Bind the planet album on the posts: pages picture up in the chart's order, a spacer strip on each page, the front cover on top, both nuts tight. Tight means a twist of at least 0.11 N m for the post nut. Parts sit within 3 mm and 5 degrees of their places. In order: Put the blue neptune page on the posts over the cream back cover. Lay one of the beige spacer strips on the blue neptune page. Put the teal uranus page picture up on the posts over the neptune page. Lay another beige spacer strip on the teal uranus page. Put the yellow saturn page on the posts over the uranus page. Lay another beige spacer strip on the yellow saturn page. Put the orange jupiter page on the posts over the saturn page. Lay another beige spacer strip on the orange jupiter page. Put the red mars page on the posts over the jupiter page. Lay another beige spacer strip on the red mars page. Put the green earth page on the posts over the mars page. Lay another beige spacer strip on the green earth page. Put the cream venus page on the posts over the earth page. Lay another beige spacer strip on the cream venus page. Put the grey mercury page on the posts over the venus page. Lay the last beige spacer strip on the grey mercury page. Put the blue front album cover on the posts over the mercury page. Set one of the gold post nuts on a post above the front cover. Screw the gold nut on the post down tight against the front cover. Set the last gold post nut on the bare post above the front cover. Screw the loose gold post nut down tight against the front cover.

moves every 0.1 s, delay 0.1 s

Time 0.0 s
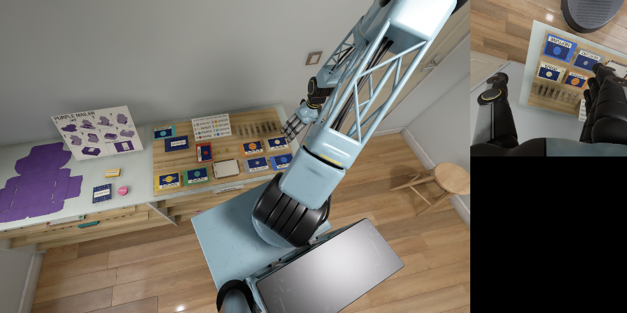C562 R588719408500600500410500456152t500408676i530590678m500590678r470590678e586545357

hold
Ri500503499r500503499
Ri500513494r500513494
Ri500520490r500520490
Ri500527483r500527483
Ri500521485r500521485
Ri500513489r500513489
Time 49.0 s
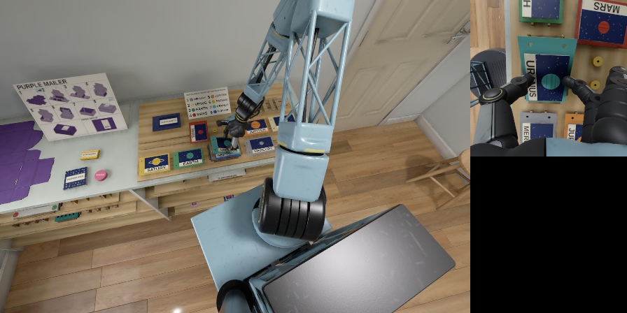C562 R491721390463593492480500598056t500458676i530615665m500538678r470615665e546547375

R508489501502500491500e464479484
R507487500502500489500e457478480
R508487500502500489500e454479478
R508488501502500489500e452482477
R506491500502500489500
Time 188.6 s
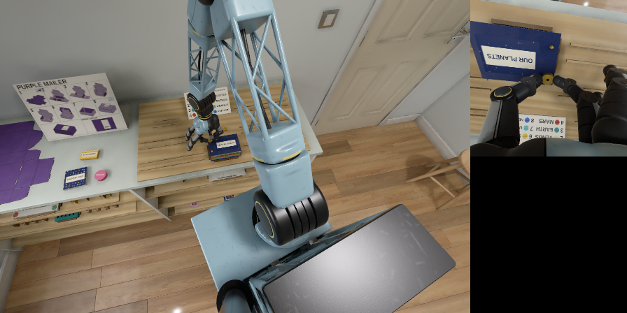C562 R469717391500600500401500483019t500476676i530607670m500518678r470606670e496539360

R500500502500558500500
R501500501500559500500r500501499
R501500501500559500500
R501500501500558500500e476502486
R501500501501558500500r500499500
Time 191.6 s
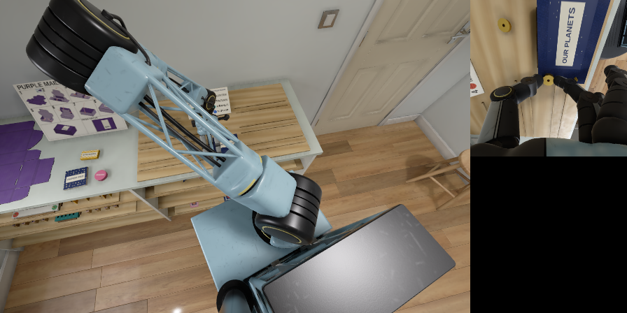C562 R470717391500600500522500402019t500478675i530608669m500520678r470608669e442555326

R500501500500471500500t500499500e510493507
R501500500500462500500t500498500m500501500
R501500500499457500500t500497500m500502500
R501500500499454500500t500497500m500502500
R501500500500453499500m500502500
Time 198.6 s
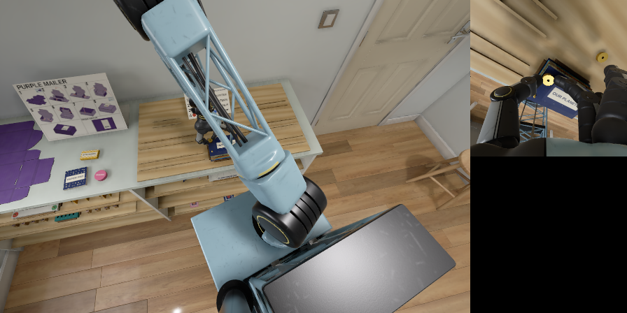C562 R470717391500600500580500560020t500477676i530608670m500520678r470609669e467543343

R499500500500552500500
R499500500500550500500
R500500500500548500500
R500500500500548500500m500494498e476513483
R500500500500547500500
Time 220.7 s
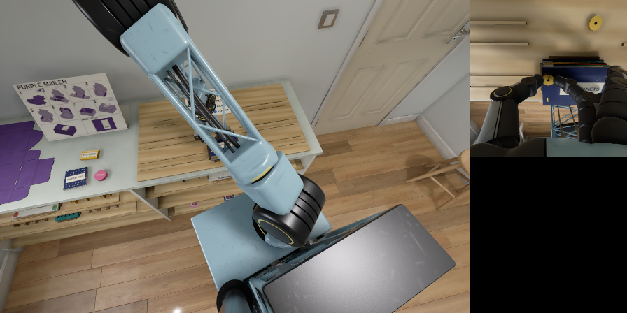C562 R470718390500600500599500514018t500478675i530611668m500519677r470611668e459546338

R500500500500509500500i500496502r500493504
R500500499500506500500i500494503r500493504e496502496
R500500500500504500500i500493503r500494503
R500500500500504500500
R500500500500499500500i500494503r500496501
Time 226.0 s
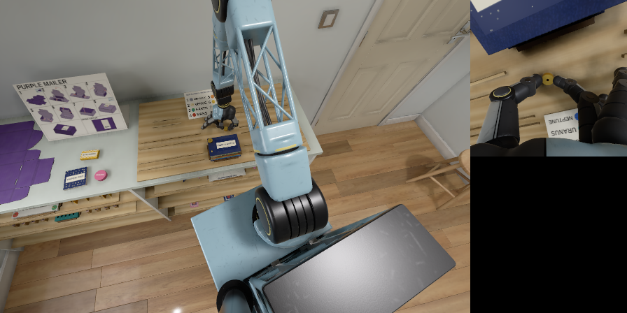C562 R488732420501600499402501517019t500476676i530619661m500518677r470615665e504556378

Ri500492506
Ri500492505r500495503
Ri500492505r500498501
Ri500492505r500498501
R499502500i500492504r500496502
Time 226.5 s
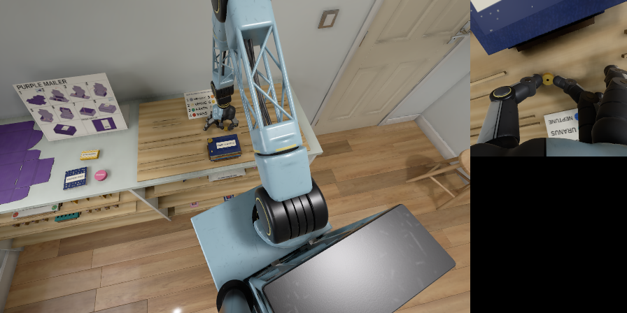C562 R488732420501600499402501517019t500476676i530607670m500518677r470608670e504556378

R499501500
R499500500i500496502r500495503
Ri500498501r500495503
R500499500
R500497500
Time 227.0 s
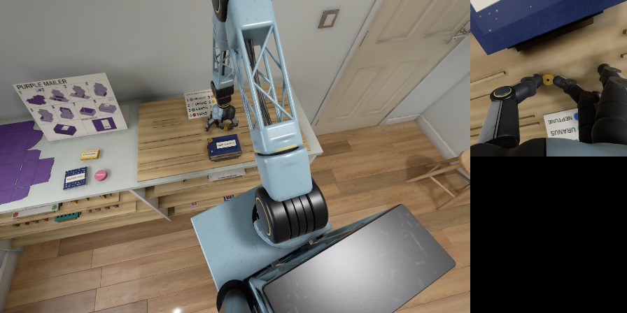C562 R488731420501600500402501517018t500477676i530598675m500519677r470603673e504556378

R500495500
R500493499500499500500
R498490495500494500500
R495486491500488500500
R493483487500482500500
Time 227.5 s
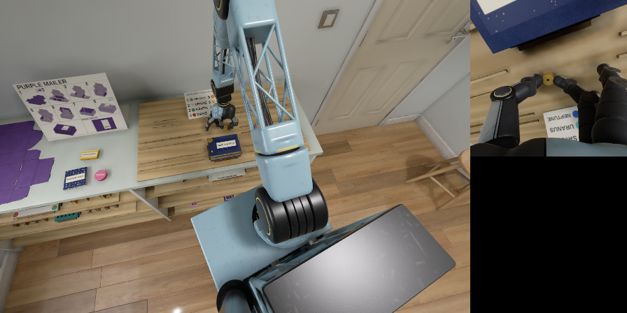C562 R488729419501600500401501514018t500477676i530598675m500519677r470601674e505553376

R491481484500476500500
R491481481500470500500
R490481478500466500500e508482486
R490482476499463500500e509483487
R489483475499460500500e511485488
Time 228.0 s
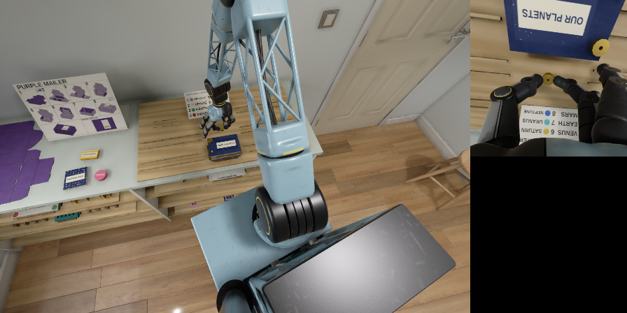C562 R483718409501600500408501461018t500477676i530598675m500519677r470601674e509542368

R490486473499458500500e512487489
R492489472499456500500e512489491
R492491472499455501500
R491494472500454501500
R492497473500454500500
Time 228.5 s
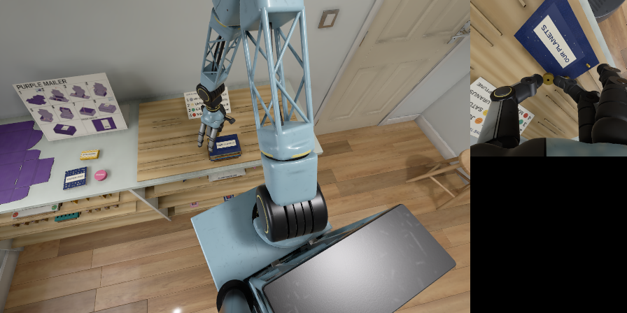C562 R478712397500600500457500410018t500477676i530598675m500519677r470601674e514537364

R492498473499455500500
R492499474499457500500
R493500476499458501500
R492501477500461501500
R493502479500465501500
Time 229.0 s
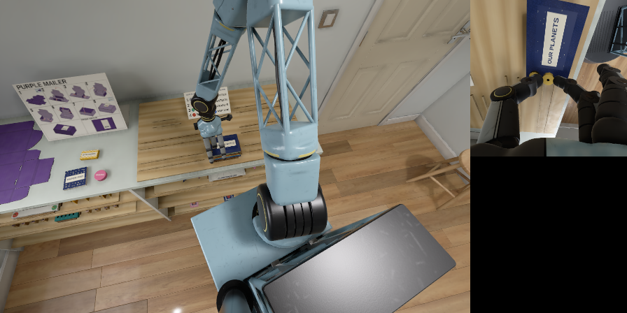C562 R474711383500600500537500407018t500477676i530598675m500519677r470601674e517536363

R494502482499470500500
R495502486499474500500
R497502489500481500500
R498501492500488500500
R499500496500494500500
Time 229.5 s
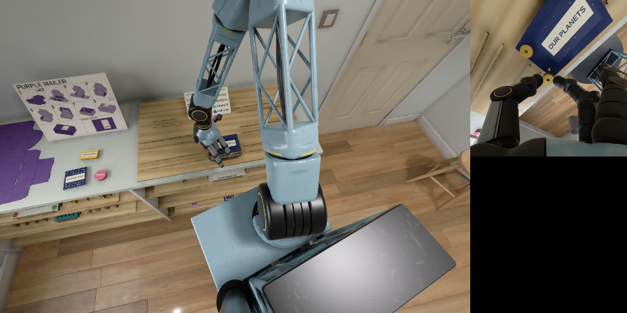C562 R471712374500600500579500439018t500477676i530598675m500519677r470601674e518537364

hold
hold
hold
R502501503500500500500
R505503507
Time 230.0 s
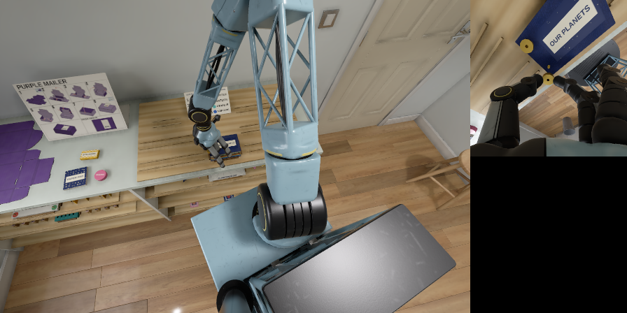C562 R471712373500600500582500443018t500477676i530598675m500519677r470601674e518537365

R507506508e500503504
R506507508
R503507505
R501507502
R500507500
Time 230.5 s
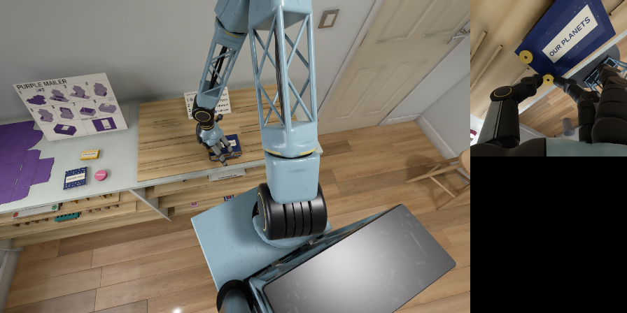C562 R473715377500600499582500443018t500477676i530598675m500519677r470601674e518539367

R500506499
hold
hold
R500501500500507500500
R500500500500517500500t500503499i500501499m500495499
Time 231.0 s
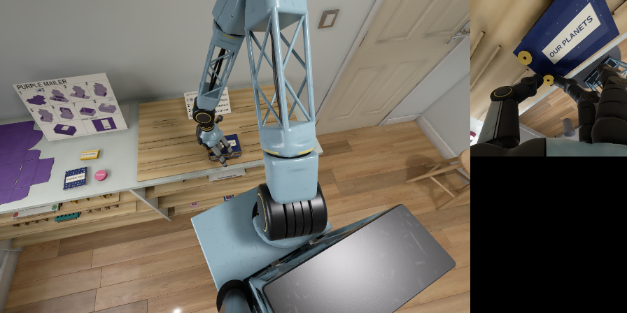C562 R473717377500600500582500442018t500478675i530598675m500519677r470601674e516541368

R500500500500528500500i500503499r500501499
R500501499500538499500i500504498m500495499r500502498
R500501500500548499500i500504498
R500500500500556500500t500503499i500504498r500503498
R500500500500559500500i500504498m500496499r500503498
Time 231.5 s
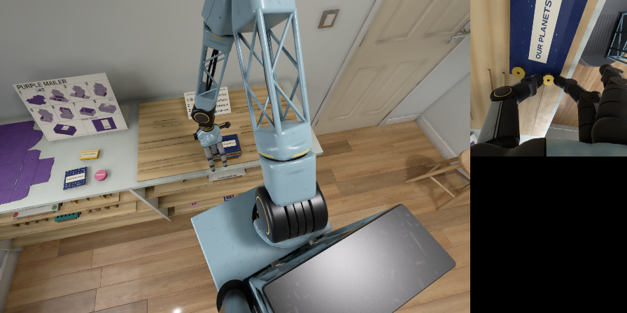C562 R473717377500600500529500404019t500478675i530602673m500520678r470602672e509538364

R501501500500560499500i500503498r500503498
R500500500500559499500i500502499m500495498r500503499
R500500500500559500500
R500500500500559500500
R500500501500559500500t500502500i500501499m500496499
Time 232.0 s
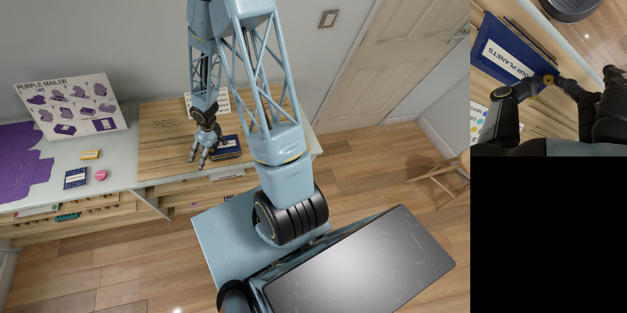C562 R473717376500600500428500431019t500478675i530606671m500520678r470607670e498536357

R500500501500559500500
R500500500500558500500
R500500500500558500500m500495498r500501499
R500500500500559500500
R500500501500559500500
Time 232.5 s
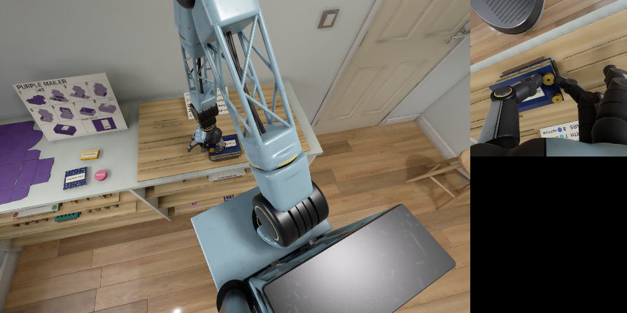C562 R473717376500600500405500531019t500477676i530607670m500520678r470607670e490536352

R500500501500558500500
R501500501500558500500e480502488
R501501500500558500500t500503499i500501500m500496499
R500501500500559500500
R500500500500559500500
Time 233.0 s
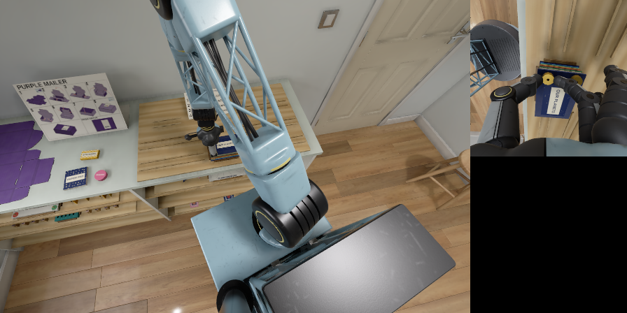C562 R473717377500600500483500599019t500477676i530608669m500520677r470608670e481536347

R500500501501558500500
R500500501501558500500
R500500501501558500500
R500500501500556500500
R500501501500554500500
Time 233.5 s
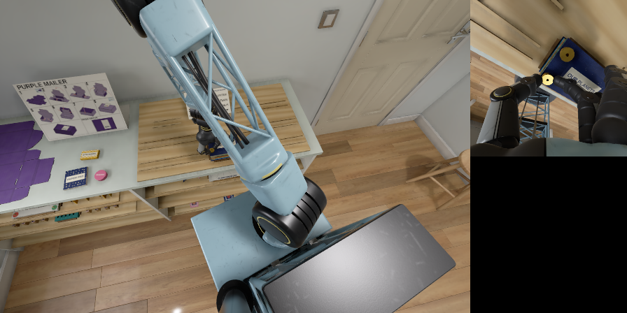C562 R473717377500600500579500561019t500476676i530608670m500519677r470608670e470538339

R500501501500552500500
R500500501501550500500
R500500501501548500500
R501500501500547500500
R501501500500546500500e478512484
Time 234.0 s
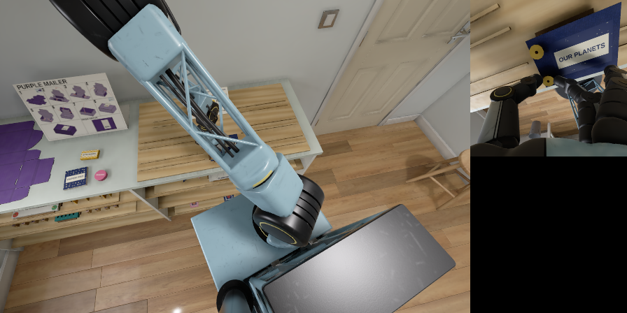C562 R473717377500600500596500472019t500477676i530608670m500520678r470608670e458542331

R500501499500545500500
R499500498500544500500t500503499
R499500499500541500500
R499501500500535500500t500502499
R499501500500526500500e489507493
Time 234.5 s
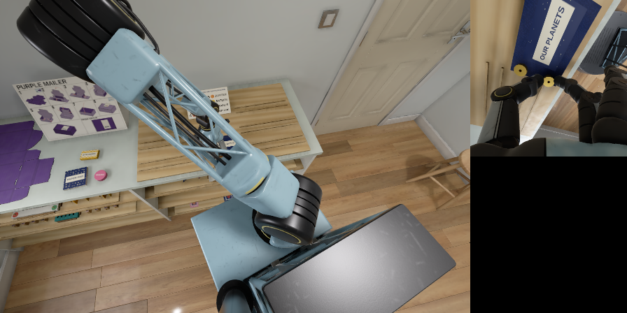C562 R473717377500600500547500412019t500479675i530608670m500521678r470608670e449547324

R499501500500516500500
R499500500500507500500
hold
hold
R497501499500496500500m500496499
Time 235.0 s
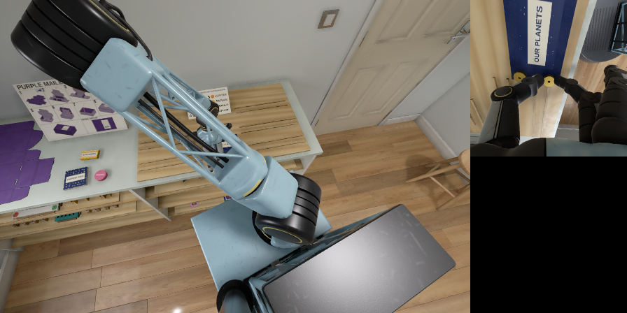C562 R473717377500600500527500404019t500479675i530608670m500521678r470608670e446550322

R496501497500493500500t500501500m500498500
R497501497500487500500t500499500m500501500
R498501498500480500500
R499501499500470500500t500499500m500501500
R500500499499462500500m500501500e512493510
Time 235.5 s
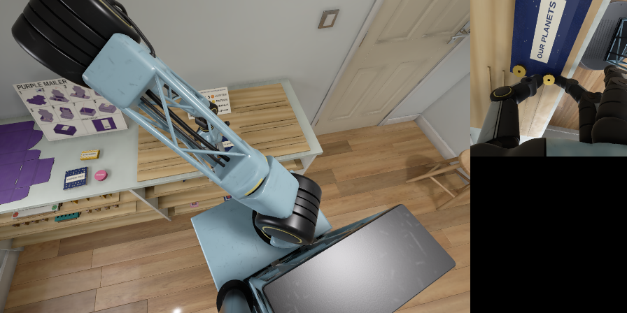C562 R472717376500600500548500412022t500477675i530608670m500522678r470608670e447548322

R501500500499457500500t500499500m500502500
R500500500500455500500
R501500500500455500500
R501500500500454500500t500498500i500507495r500508495e516492512
R500500500499453500500i500509494r500509494
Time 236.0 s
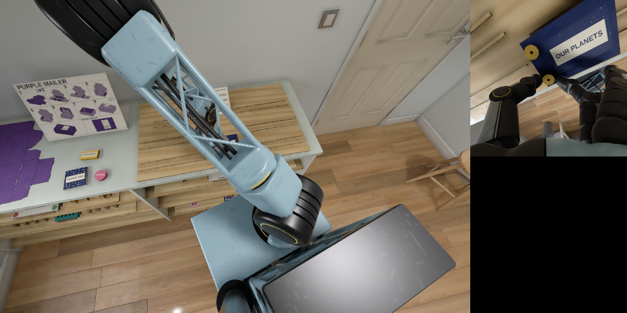C562 R472717376500600500596500474025t500476675i530608670m500524678r470608669e455543329

R501500500499452499500
R501499500500451500500t500499500i500507494r500507495
R500499500500449500500t500499500i500506495r500507494
R501500500500446500500i500506495r500506495
R500500500499444500500i500504496r500504496
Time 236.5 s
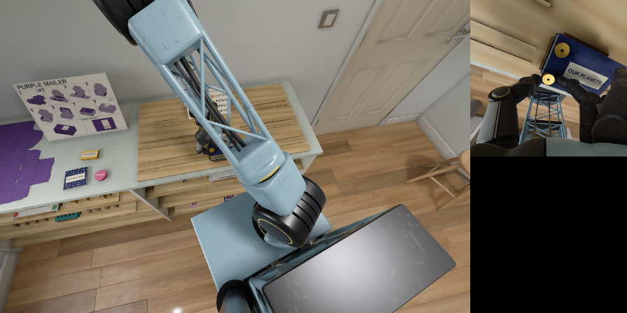C562 R472717376500600500579500561027t500474676i530621660m500524678r470621660e465539336

R500500501499443500500i500502498
R500500500500442500500i500502498r500502498
R500500500500442500500i500503497
R500500500499442500500i500505496
R500500501499442500500
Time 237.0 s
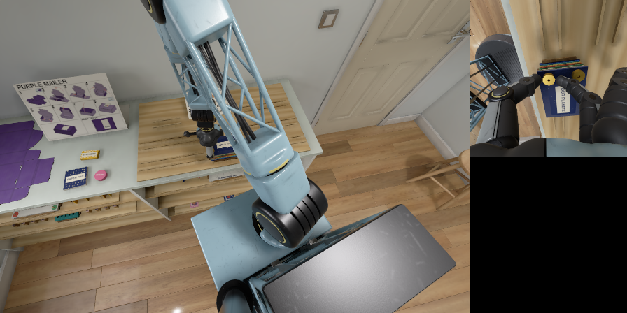C562 R472717376500600500485500599027t500474676i530621660m500524678r470624657e478536344

R500500500500442500500i500503497
R500499500500443500500
R500500499500443500500
R500500500499442500500
R501500500499442500500
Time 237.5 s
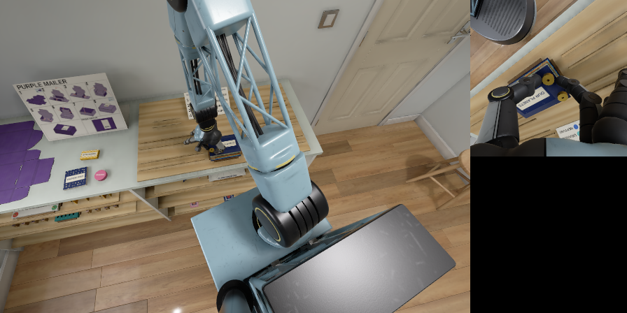C562 R472717376500600500406500534027t500474676i530625657m500524678r470625657e486536350

R501500500500442500500
R500500500500442500500
R500500500500442500500e512501508
R500500500500442500500
R500500499500442500500
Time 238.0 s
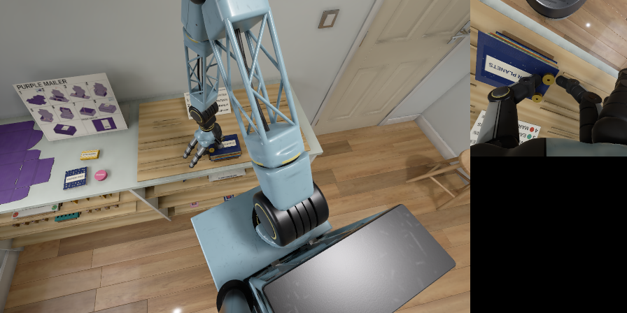C562 R473717376500600500426500433027t500474676i530625657m500524678r470625657e494536355

R500500500500443500500
R501500500500443500500
R500500500500442500500
R500500500499442500500
R500500500499446500500
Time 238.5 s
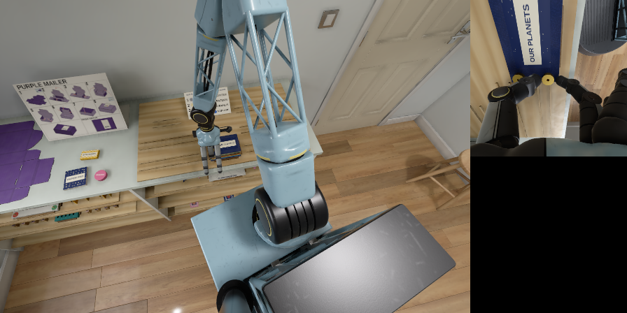C562 R473717376501600500524500403027t500474676i530625657m500524678r470625657e504537361

R501501500500454501500e520505511
R500500500500464501500
R500500499500475500500
R501500500500485500500
hold
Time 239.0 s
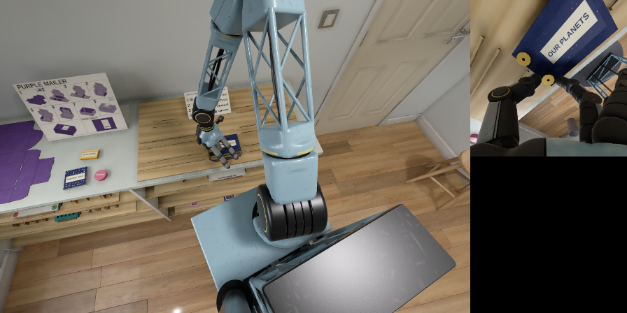C562 R473717377501600500580500441027t500474676i530625657m500524678r470625657e515540367

R499500500500498500500
R500500500500500500500
hold
R500500500500502500500t500503500m500496500
R499500500500503500500t500504500m500495500
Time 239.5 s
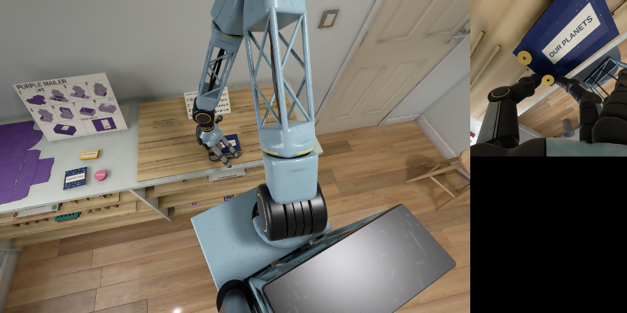C562 R473717377500600500582500443027t500474676i530625657m500524678r470625657e515540367

R499500500500506500500t500504500m500495500
R500500500500509500500t500504500m500495500
R500500500500513500500t500501500m500498499
R500500500500518500500t500502499i500495504m500494498r500496504
R500500500500525500500i500493506r500493506
